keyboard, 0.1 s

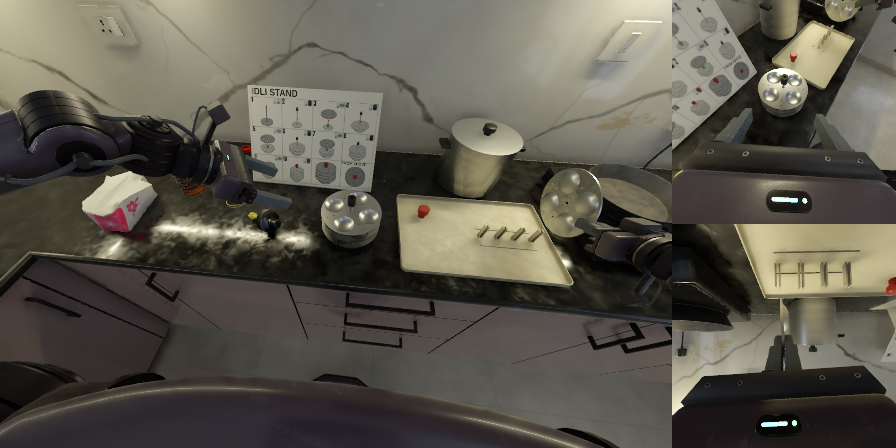R 550 418 328, 8 49 87, -100 5 6, 3. L -119 333 359, 70 64 31, 40 0 -92, 90. Base. Head 6 52. Camera 1448, 0 79 62, 100 0 0

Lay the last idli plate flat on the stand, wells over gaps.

R> a18 r14 w5 i1 q5 l4 x3
